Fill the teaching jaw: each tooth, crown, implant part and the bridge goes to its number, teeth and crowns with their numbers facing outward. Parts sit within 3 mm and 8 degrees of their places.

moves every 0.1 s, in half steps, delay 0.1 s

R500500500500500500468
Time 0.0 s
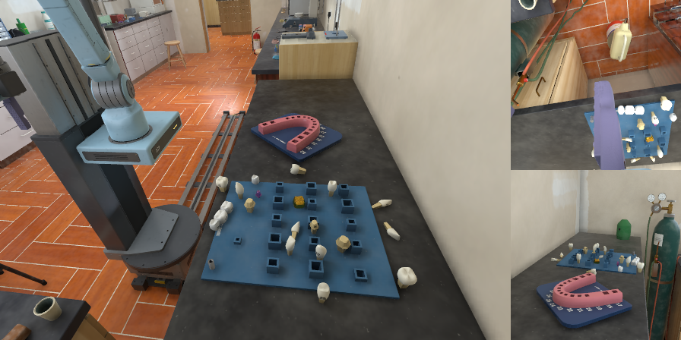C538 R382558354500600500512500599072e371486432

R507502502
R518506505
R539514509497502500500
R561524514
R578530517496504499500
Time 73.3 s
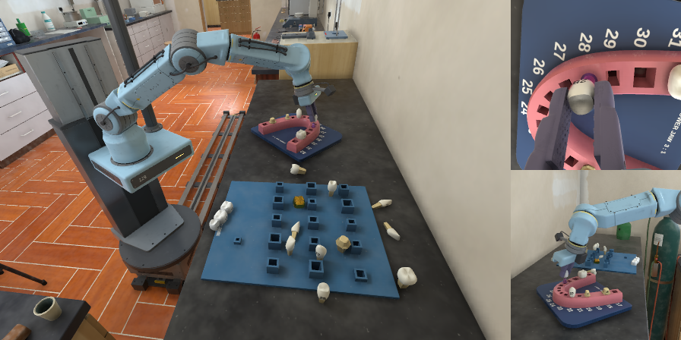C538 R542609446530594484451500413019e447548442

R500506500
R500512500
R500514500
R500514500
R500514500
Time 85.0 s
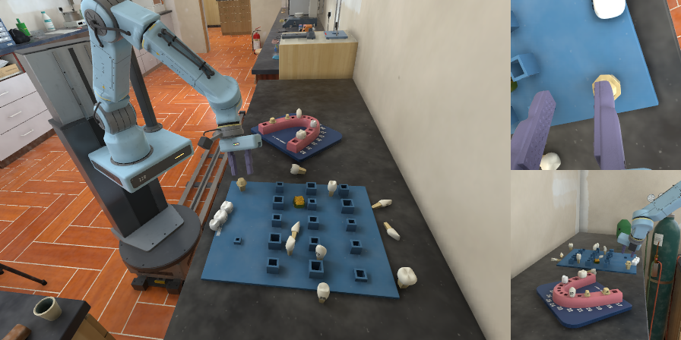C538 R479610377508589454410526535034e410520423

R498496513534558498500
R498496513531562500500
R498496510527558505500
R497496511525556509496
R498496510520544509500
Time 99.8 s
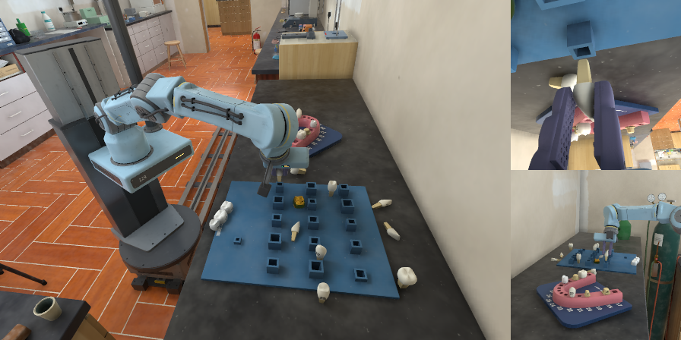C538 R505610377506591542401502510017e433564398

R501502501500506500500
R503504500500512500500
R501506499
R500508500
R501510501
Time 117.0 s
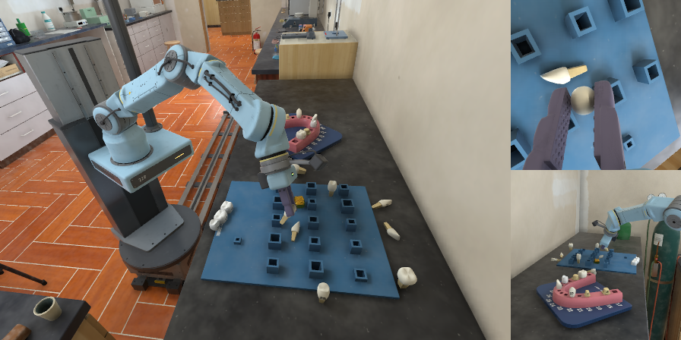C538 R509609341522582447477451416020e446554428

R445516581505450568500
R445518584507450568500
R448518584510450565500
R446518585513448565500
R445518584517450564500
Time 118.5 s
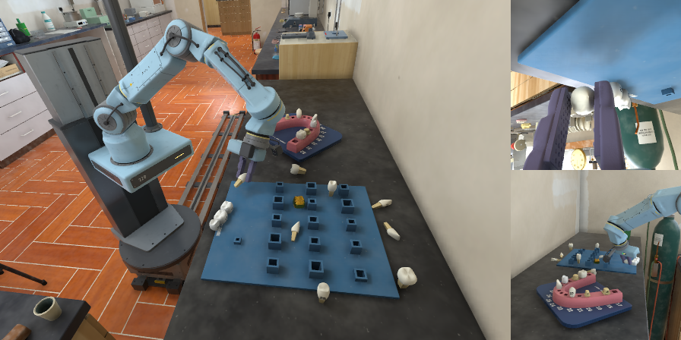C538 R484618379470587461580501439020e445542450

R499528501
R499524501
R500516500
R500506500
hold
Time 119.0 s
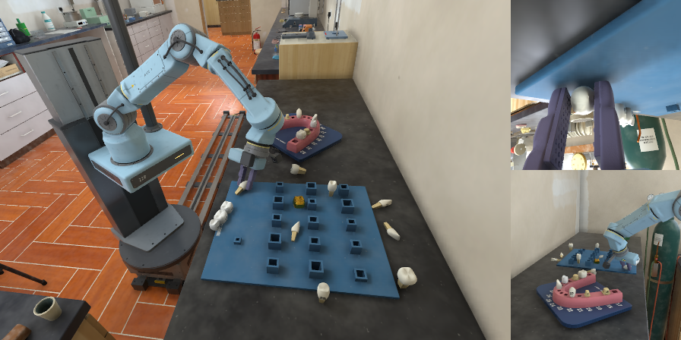C538 R484625379470587461579500439020e447544450

hold
R500500500500500500510
R500500500500500500506
hold
hold
R501498499
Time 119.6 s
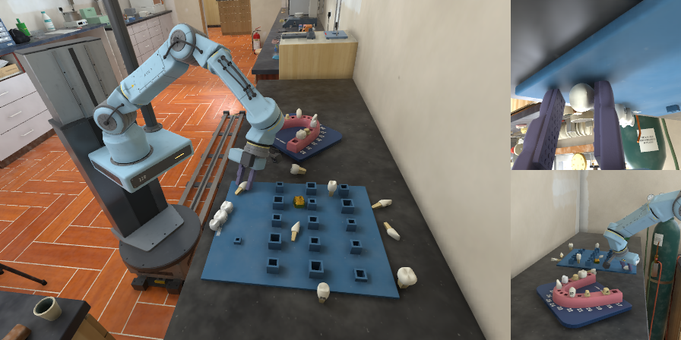C538 R484625379470587461579500439026e447544450

R501494499
R501482499500498500500
R501468499
R501462499503490506500
R500466500505476514500
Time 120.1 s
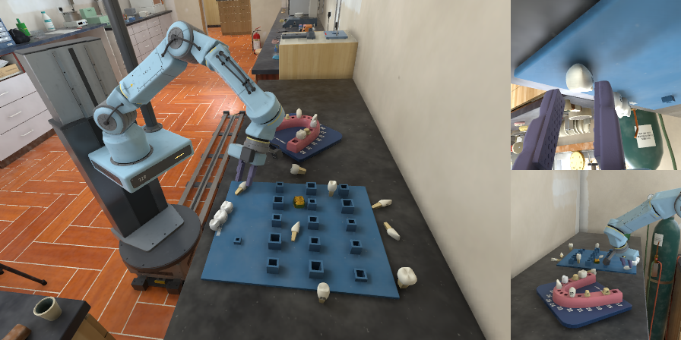C538 R485620379470587461581501441026e446543450

R497476503511460523500
R496486504514446531500
R496494501515440538500
R497498503516438540500
R496498504518438538500
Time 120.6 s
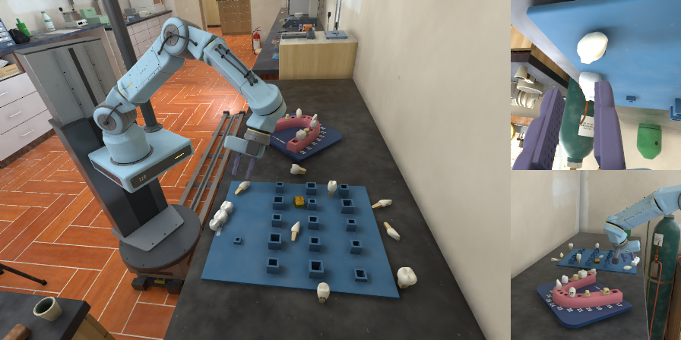C538 R484615379466583456594530484026e443540449

R494496503518438541500
R496498504519442543500
R497502506519444543500
R496500504521442544500
R496498504521444544500
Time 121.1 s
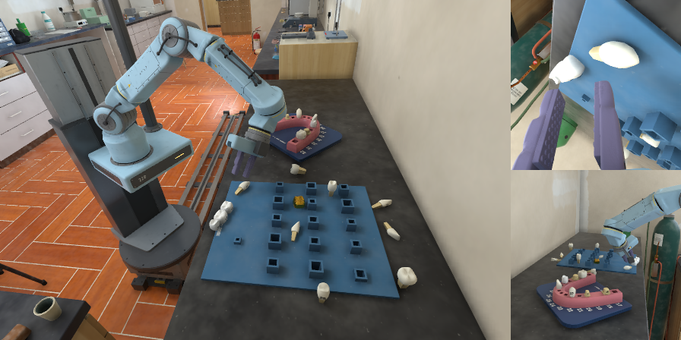C538 R483614381461577450567561542026e443539448

R496500504522444546500
R497500506523444547500
R497498506523446547500
R497498506523446547500
R497498506525448548500
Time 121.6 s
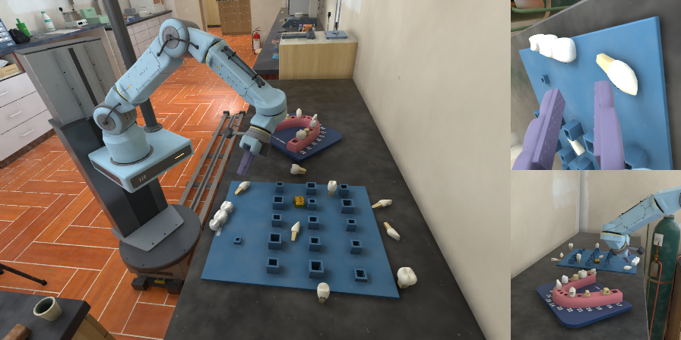C538 R482614382457571444505564577026e443539447

R497500506525450551500
R497500506525452551500
R498498507528450551500
R498498507528452551500
R497498506526456550500
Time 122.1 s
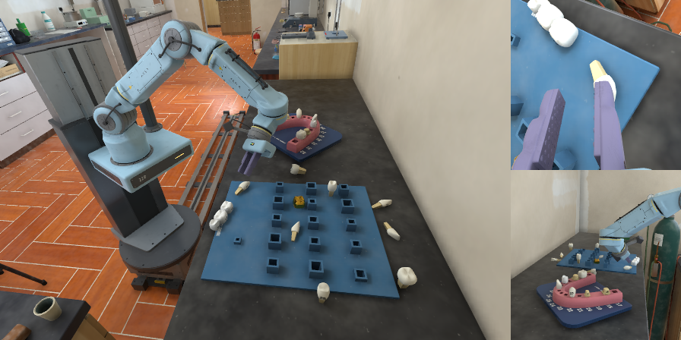C538 R481613384453563439443531576026e443540448

R497500506522464543506
R499498504517474531500
R500500503510486519500
hold
R500500500
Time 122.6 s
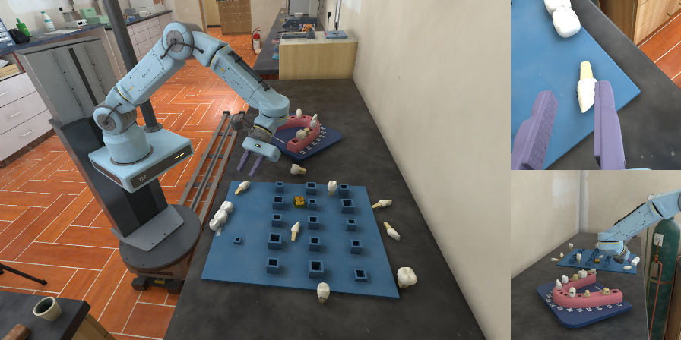C538 R480613385450558436421499561032e444541448

hold
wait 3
R504498490504502496508
R510498476509506489500
R518500458517514480500
R526502444524522473500
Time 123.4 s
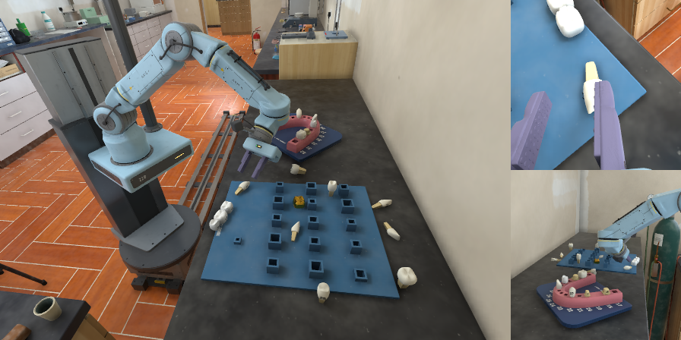C538 R482613382451562439422500563040e444541446

R533508437529528469500
R533514442530526471500
R528514454523520478500
R516512471514514486500
R510508490507508493500
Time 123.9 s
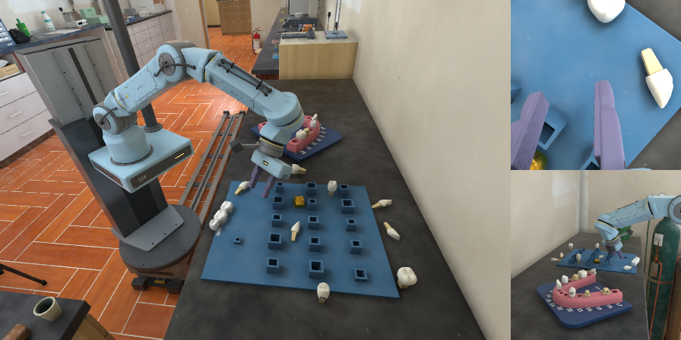C538 R489615368458584466438500578040e444551426

hold
hold
hold
R496496507496496504486
R488492517491490508500
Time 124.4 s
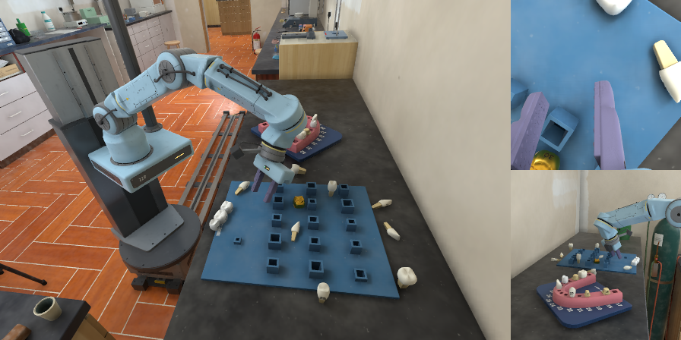C538 R491616366460587471440500580040e444553423

R480488534483482517500
R472486546473476524500
R469490560470472529500
R469494566470474532500
R478498552476480527500
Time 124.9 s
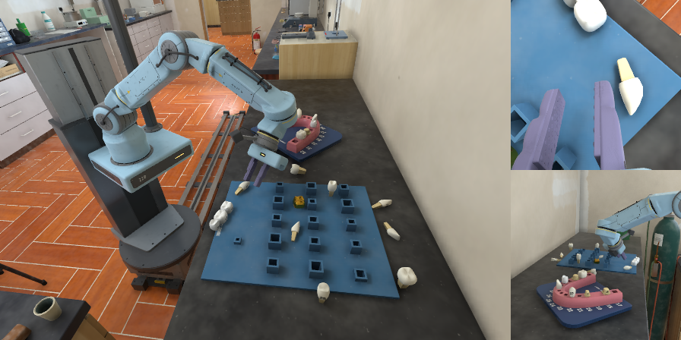C538 R485614376453571448427502568026e444544438

R487502535483486520500
R493502515
R499500504499500504500
hold
hold
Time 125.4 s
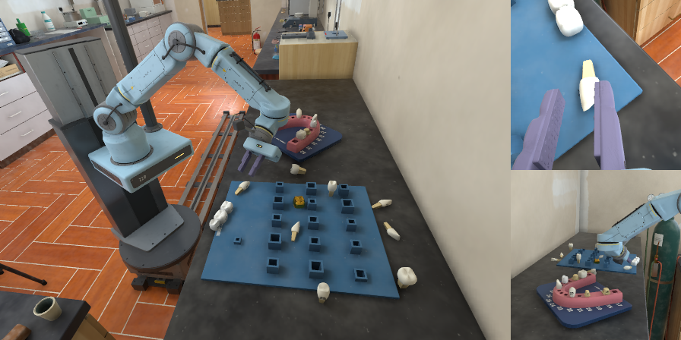C538 R481613385450557435420499560026e445542449

R505524511
R511544517
R508536511
R497514497
R492510489
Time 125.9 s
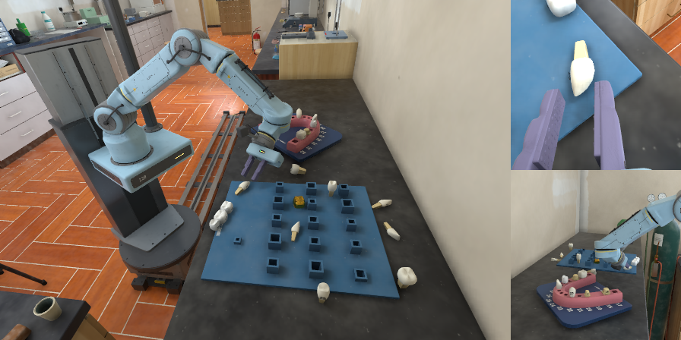C538 R483620387449556435420498560026e448546450

R490514484
R486514483
R487512484
R493510487
R496506493
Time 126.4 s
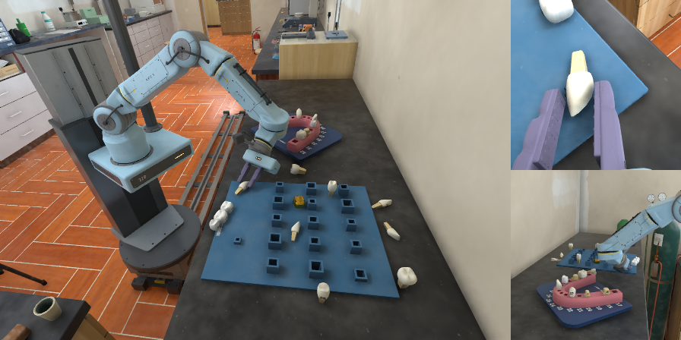C538 R480623383449556435420498560026e448547447

hold
R500500500
R501500499500498500474
hold
hold
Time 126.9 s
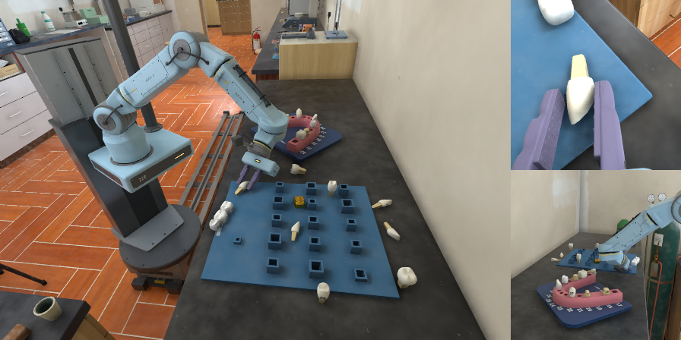C538 R479624382450556434420498560026e448547447

hold
hold
hold
R501496501
R501488504
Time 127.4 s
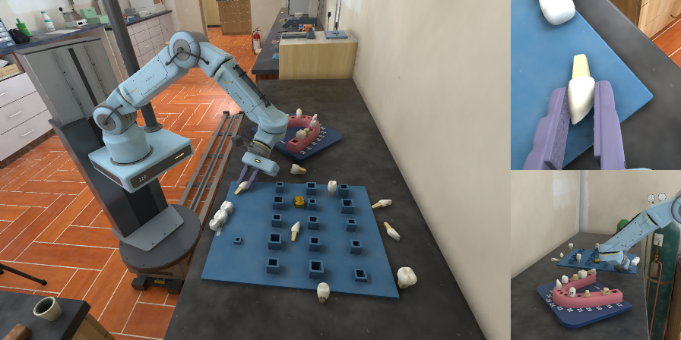C538 R479624382450556434420498560020e448547447

R507480510506500497500
R517474517513500496500
R533472534524498490500
R547472554534496486500
R560468570541494482500
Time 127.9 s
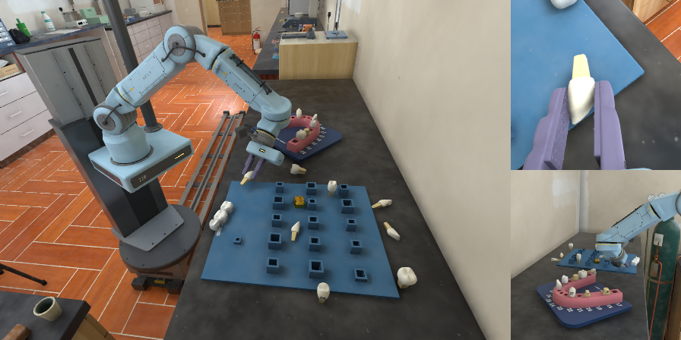C538 R485618388454567442419495558020e445543446

R571466582547494479500
R579464590551492478500
R579464590548492478500
R579464593546492478500
R582464596547490477500
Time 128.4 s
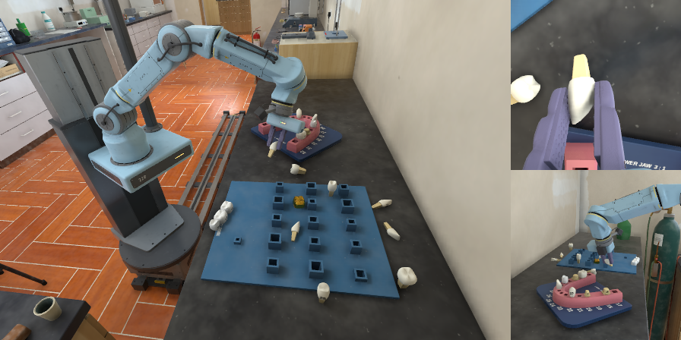C538 R505608411473593474413488548020e442540444

R582464596547490477500
R581468595546492475500
R583476597544492474500
R583484597544492474500
R582492596543492472500
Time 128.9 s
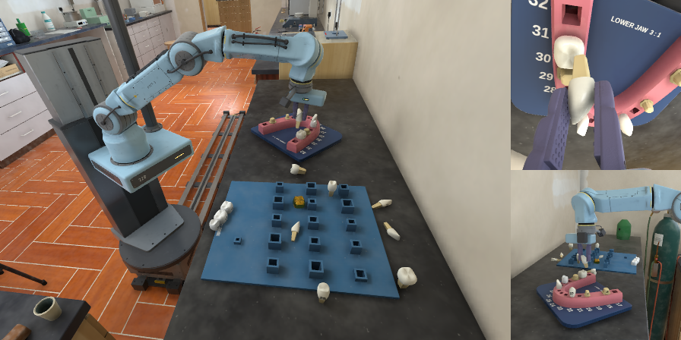C538 R527599438496599514406492534020e448549442

R575500586539492474500
R556504563530494479500
R535510536519498488500
R515506516509500494500
hold
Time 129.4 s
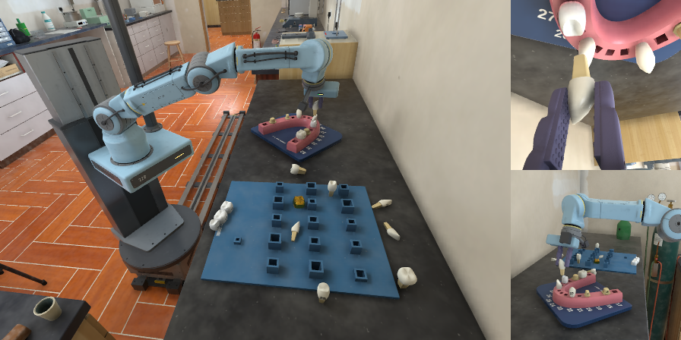C538 R542599455512591540404501527020e456563444

hold
hold
R501504499500504500500
R501508501500508500500
R501518501
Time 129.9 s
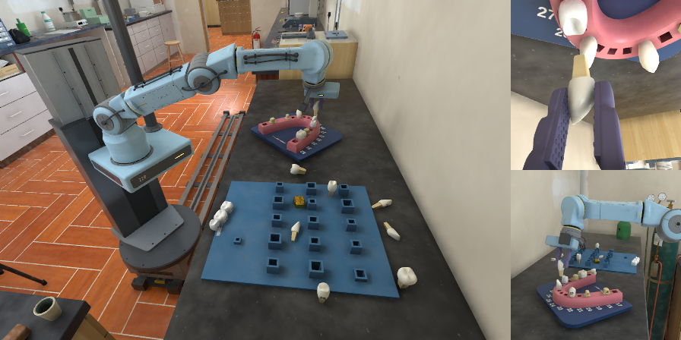C538 R543600455513591540404500529020e456564444

R500528500
R500532500
R500530500
R500524500
R500518500
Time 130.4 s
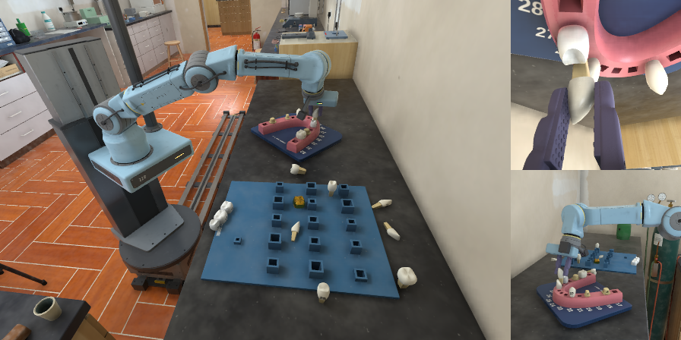C538 R543607455513591540405500531020e455562442

R500516500
R500520500
R499520499
R499518499
R501514499
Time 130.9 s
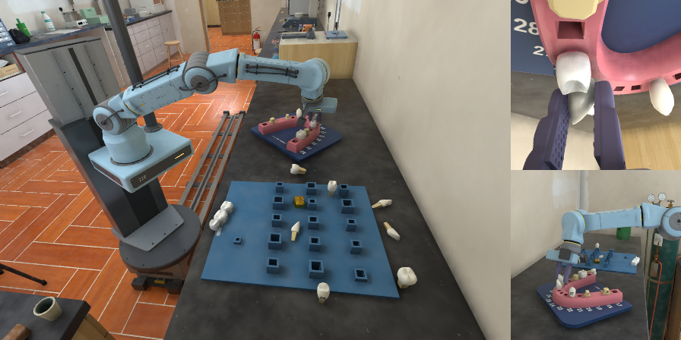C538 R543612455513591540405500531020e455562441

R500512500
hold
hold
hold
R500502500500500500510
R500502500500500500509
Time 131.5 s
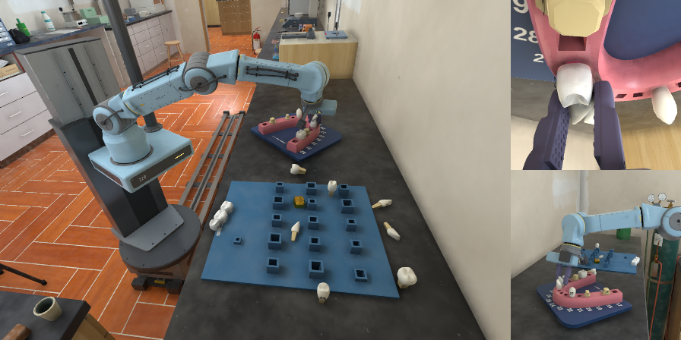C538 R543614455514591540405501531020e455562441

hold
hold
R499498501
R499494501
R497482500
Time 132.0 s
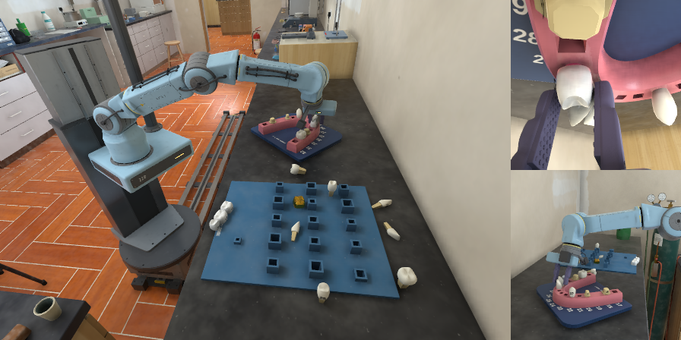C538 R542614455514591540405501531029e455562440

R497470500
R497462491496498499500
R496464473492496497500
R494474442485492490511
R494490408476488484500
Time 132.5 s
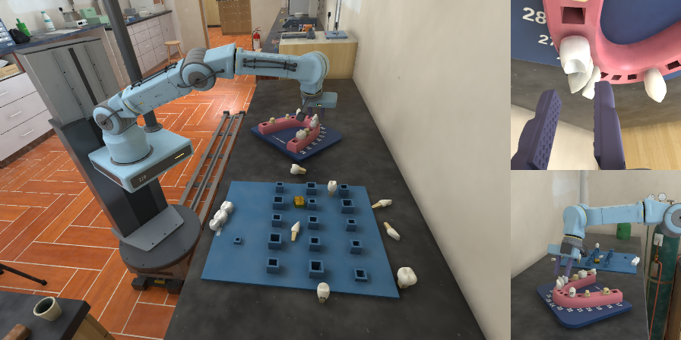C538 R542606453514592537404503529029e453559441

R492504388471484484500
R492510380466482483500
R492510374465482484500
R490508375465482484500
R490512375463480485500
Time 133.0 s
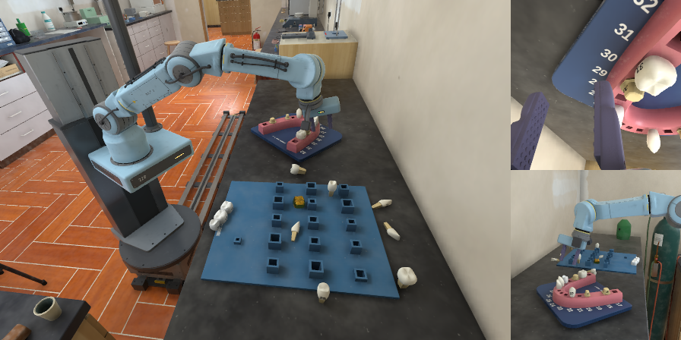C538 R540606423525596514403524511040e447553431

R489508374462482487500
R491508373463482488500
R489508374462482490500
R488508375461482491500
R488508375461482491500
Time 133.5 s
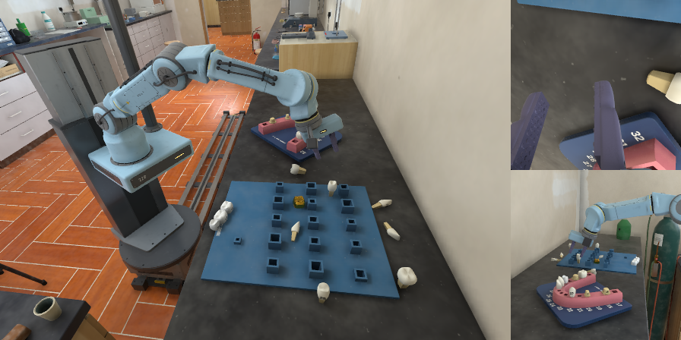C538 R537609388536592486407534483040e442552421

R486512377462484492500
R486520385462486495500
R489522405468488495500
R494518436477492497500
R495512463486496497500
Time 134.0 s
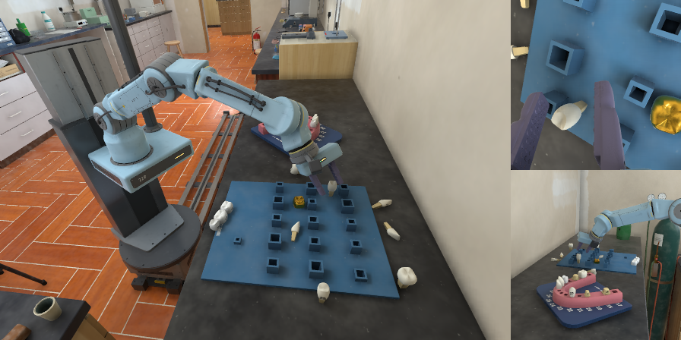C538 R533613357545581462414529459040e439556411

R499506487
hold
R500500500500500500500
hold
R501496504499502501493
R503490514494506506500
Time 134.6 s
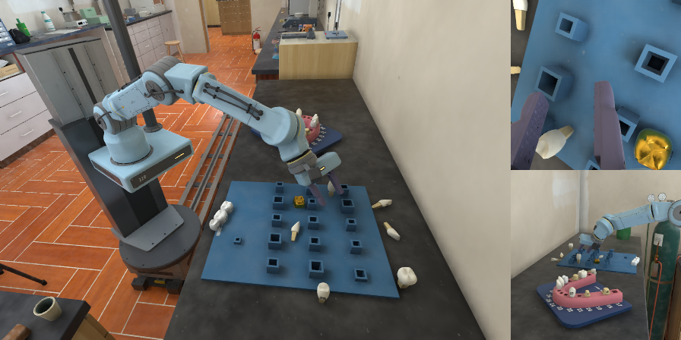C538 R533615352547578458415527455040e438557410

R505482534487510510500
R508476554480518514500
R509478569473524515500
R510482582467526518500
R510486577469524517500
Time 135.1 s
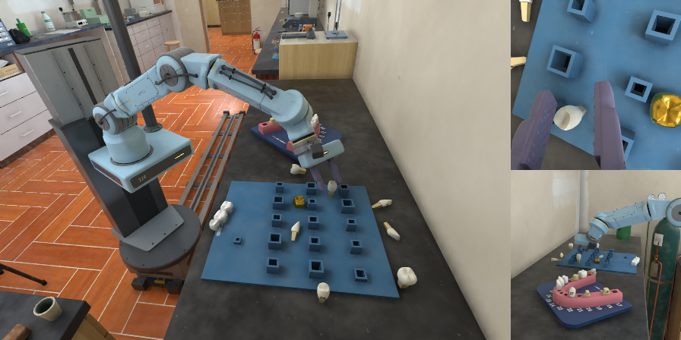C538 R534610363533574442408513464033e446553426

R508492557476518510500
R504496535486512505500
hold
R500500500499502501500
R500500500
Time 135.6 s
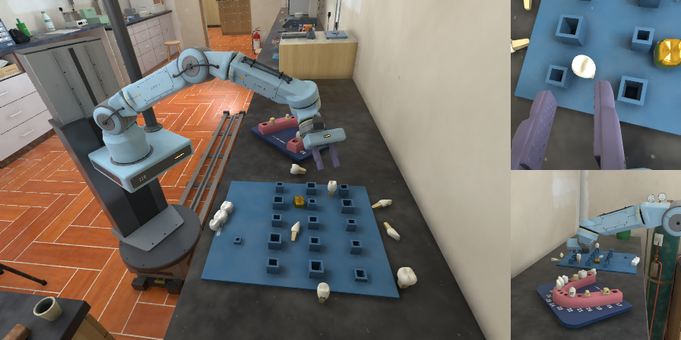C538 R535608376518565426403500477033e453557443

hold
R500502497500498500500
R502508490500494500500
R502514484
R505516482500498500500
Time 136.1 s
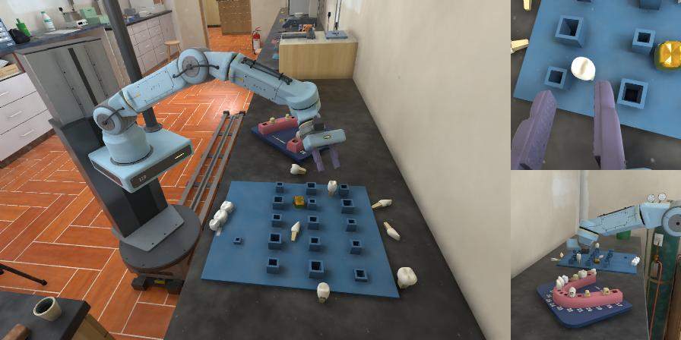C538 R536609375519564426403500475033e453557442

R506518480
R505518479
R505518482
R505516482
R506512486
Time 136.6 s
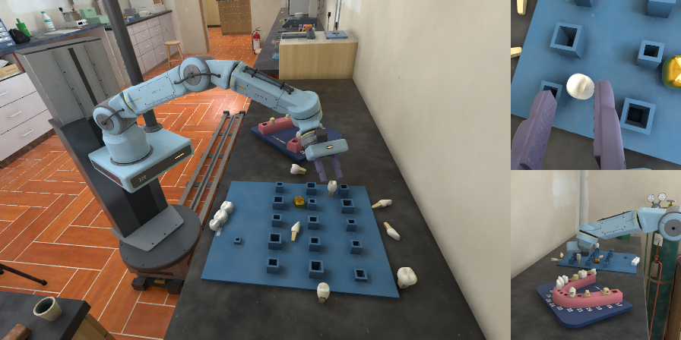C538 R537613370519564426403499474033e454562438

R509506492
R506504497
hold
hold
R500498500500500500467
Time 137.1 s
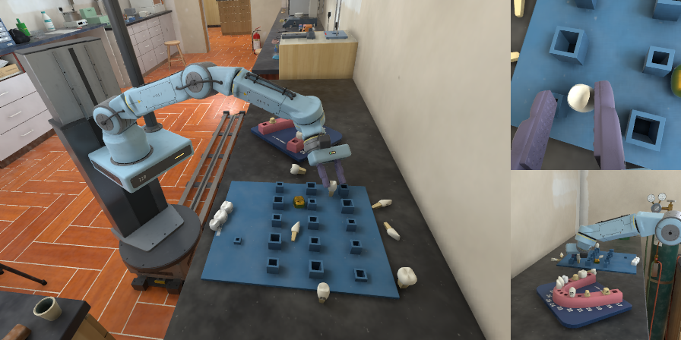C538 R538615367519564426403499474033e455566436

hold
hold
hold
hold
hold
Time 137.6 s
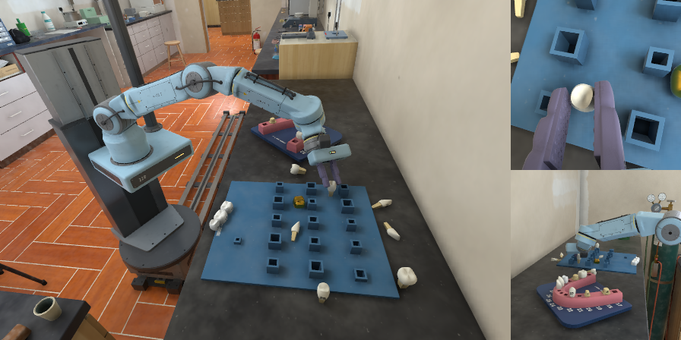C538 R538615367519564426403499474020e455566436

R501496501
R501490501500502497500
R500484511507508487500
R498480521516516476500
R498480535525528465500
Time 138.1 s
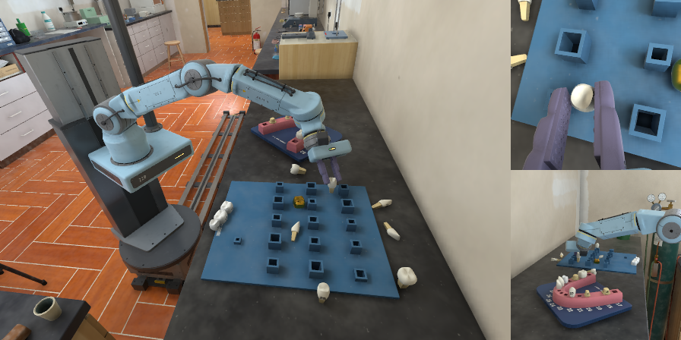C538 R538613369521566428403507479020e454564437

R498484547533538454500
R498488552539544451500
R496488554540548452500
R498490555542548454500
R498488558543550455500
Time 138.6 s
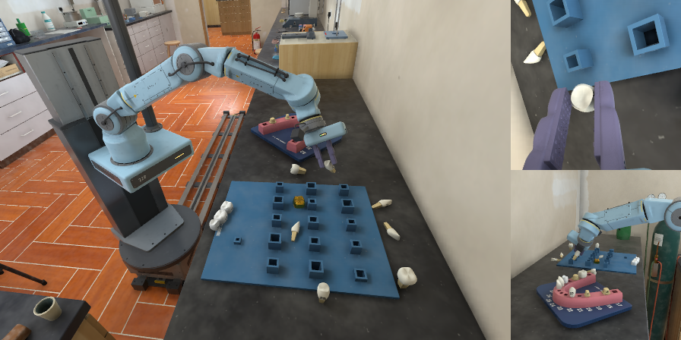C538 R538609382527578443416548525020e450554440

R496488557544552460500
R498488558546554461500
R498486558546552464500
R498486561546554467500
R496486562549556470500
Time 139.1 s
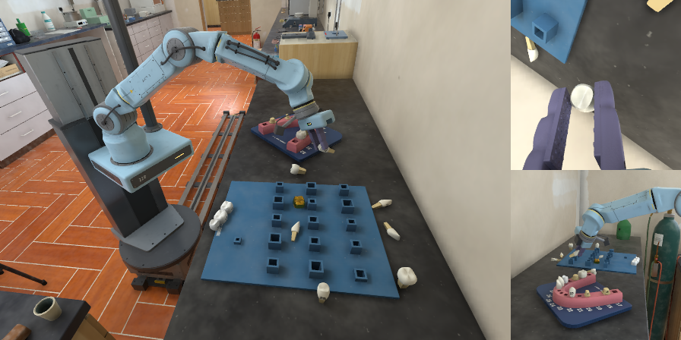C538 R537605398534586463463549579020e445544443

R498486561548556472500
R498488561550558477500
R496488562550556480500
R496488562551558481500
R495488561553558485500
